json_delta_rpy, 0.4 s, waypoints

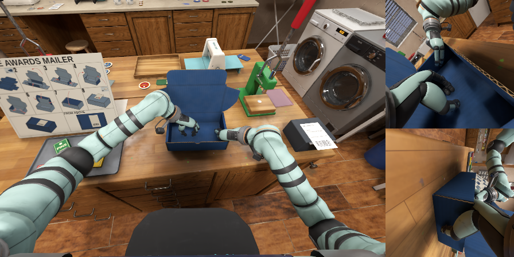R 460 -131 25, 73 -1 -68, 1 100 0, 4, tips 13 30 104, 18 47 104, 4 47 104. L 458 14 14, 0 -1 -100, -9 100 -1, 20, tips 13 -25 103, 17 -57 105, 4 -58 105. Base. Head -1 49. Camera 104 0 532, 59 -1 -80, -1 -100 0

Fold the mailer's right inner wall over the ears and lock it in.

{"right": {"position": {"x": 1.0, "y": 1.3, "z": -9.7}, "rotation": {"roll": 0.2, "pitch": -4.0, "yaw": 1.1}, "grip": 0.10, "thumb": {"thumb_x": 1.1, "thumb_y": -3.0, "thumb_z": 0.4}, "index": {"index_x": 5.5, "index_y": 1.7, "index_z": 0.2}, "middle": {"middle_x": -0.1, "middle_y": 2.7, "middle_z": 0.3}}, "left": {"position": {"x": 0.9, "y": 1.0, "z": -10.0}, "rotation": {"roll": 0.7, "pitch": -0.8, "yaw": -0.5}, "grip": 0.29, "thumb": {"thumb_x": -0.6, "thumb_y": 3.9, "thumb_z": 1.0}, "index": {"index_x": 0.4, "index_y": -0.8, "index_z": 0.1}, "middle": {"middle_x": 0.0, "middle_y": 0.1, "middle_z": 0.1}}, "base": {"forward": 0.5, "left": -0.7, "turn_left": 0.0}, "head": {"pan": -0.1, "tilt": -0.1}}
